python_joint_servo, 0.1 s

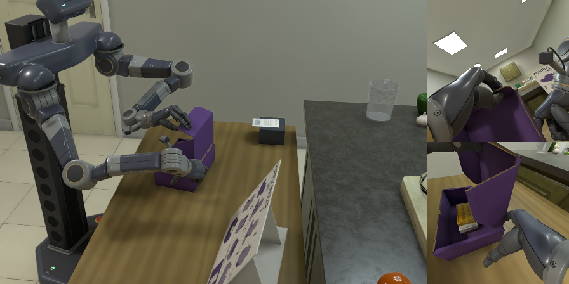R joints 24 57 -51 58 85 -81 -25, 547 -58 66, -40 30 -87, 59 81 0, 96, tips 15 -12 123, 23 106 124, 6 106 126, -10 40 66, -21 39 60. L joints 11 81 -115 109 -27 -106 110, 524 -4 239, 92 -3 -39, -39 -4 -92, 0, tips 16 -42 123, 25 -53 125, 7 -53 125, -10 -43 56, -22 -41 51. Torso joints 493. Base. Camera 1159 -1297 1008, -33 80 -50, 92 38 0
right.servo_j([0.414, 0.993, -0.896, 1.008, 1.476, -1.421, -0.444])
right.gripper.move(0.096)
right.move_thumb(0.015, -0.012, 0.123)
right.move_index(0.023, 0.106, 0.124)
right.move_middle(0.006, 0.106, 0.126)
right.move_ring(-0.010, 0.040, 0.066)
right.move_little(-0.021, 0.039, 0.060)
left.servo_j([0.197, 1.410, -2.011, 1.895, -0.475, -1.856, 1.925])
left.gripper.move(0.000)
left.move_thumb(0.016, -0.042, 0.123)
left.move_index(0.025, -0.053, 0.125)
left.move_middle(0.007, -0.053, 0.125)
left.move_ring(-0.010, -0.043, 0.056)
left.move_little(-0.022, -0.041, 0.051)
torso.move(0.493)
base.move(0.000, 0.000, 0.000)

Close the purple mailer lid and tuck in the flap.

right.servo_j([0.414, 0.994, -0.895, 1.008, 1.478, -1.423, -0.445])
right.move_thumb(0.015, -0.013, 0.124)
right.move_index(0.024, 0.106, 0.124)
left.servo_j([0.194, 1.341, -2.043, 1.857, -0.575, -1.866, 1.925])
left.move_thumb(0.017, -0.053, 0.119)
left.move_index(0.023, -0.048, 0.123)
left.move_middle(0.006, -0.048, 0.123)
left.move_ring(-0.010, -0.044, 0.055)
